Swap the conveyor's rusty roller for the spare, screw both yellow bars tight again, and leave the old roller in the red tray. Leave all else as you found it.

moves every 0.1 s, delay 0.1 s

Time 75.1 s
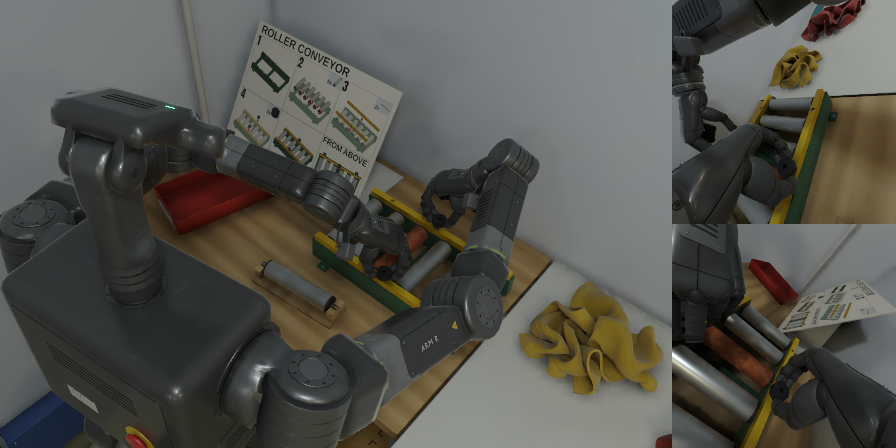C547 R557731472500600500422500562020t515530624i524566625m507563625r490543556l478542551e550693389 L526734440500600500400500505025t516472624i524431626m505433625r490457556l478458551e430678472

L500498500500542500500i500498500m500498500
L500498499499544499500i500500499
L499498500499546499500t500501500i500502500m501499500r500502502l500501501
L499499500500550500500t499501500r500501504l501502505
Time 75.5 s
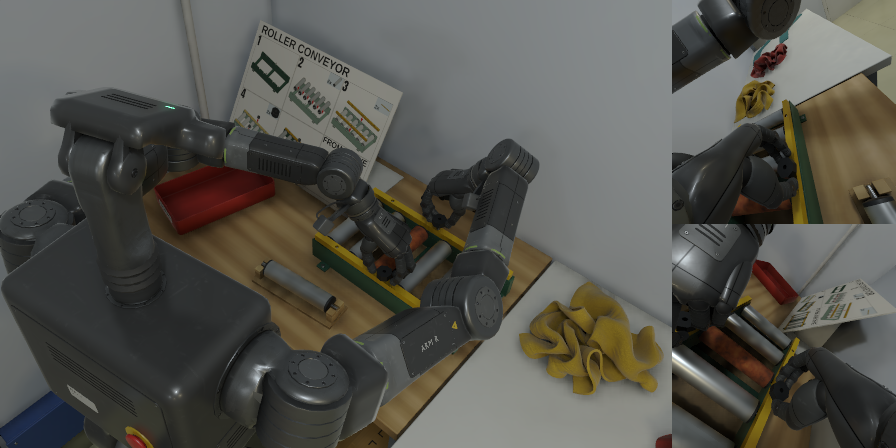C547 R557731472500600500422500562020t515530624i524566625m507563625r490543556l478542551e550693389 L527734440499600500414499551030t516475624i524429625m505431625r490457556l478458551e432680471

L499499500500555500500i500500501r500502509l501503506
L500499498500559500500t499497501i500505500m501504500r500501508l501502507
L500499498500561499500i500507499e559485459
L500499499500550499500t500496500i500507499m500505500
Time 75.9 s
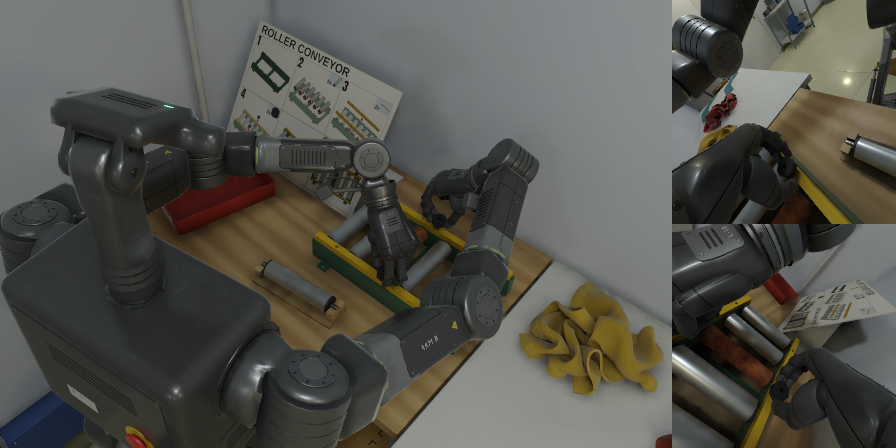C547 R557731472500600500422500562020t515530624i524566625m507563625r490543556l478542551e550693389 L527734440499600499466500594029t515475624i524431626m506431625r490460564l479461557e446684462

L499497500500529500500t500499500i500502500m500502500
L498498501501511500500t501488496i499506498m499504498r500500499l500499499
L497498501501502500500t502476492i498512496m499509496r500500497l500499498
L498499501t503469488i497517494m499513494l501500497
